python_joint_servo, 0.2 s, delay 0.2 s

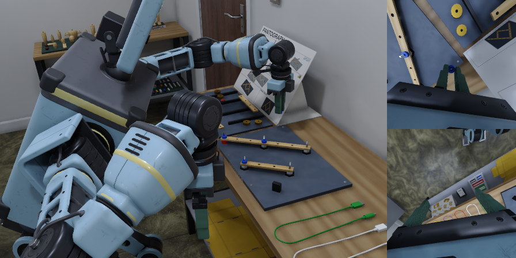R joints 146 81 -81 125 -67 114 -130, 349 -384 231, 0 -1 -100, 0 100 -1, 110. L joints 121 43 -82 77 88 -97 -1, 607 316 90, 0 1 -100, 56 83 0, 16. Torso joints 339. Base. Camera 386 -996 744, -6 88 -48, 100 3 -8
right.servo_j([2.555, 1.408, -1.422, 2.183, -1.164, 1.991, -2.275])
right.gripper.move(0.110)
left.servo_j([2.108, 0.758, -1.439, 1.351, 1.530, -1.693, -0.010])
left.gripper.move(0.016)
torso.move(0.339)
base.move(0.000, 0.000, 0.000)

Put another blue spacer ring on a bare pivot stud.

right.servo_j([2.549, 1.411, -1.426, 2.186, -1.169, 1.984, -2.277])
left.servo_j([2.121, 0.489, -1.463, 1.130, 1.524, -1.670, 0.227])
left.gripper.move(0.000)
torso.move(0.341)
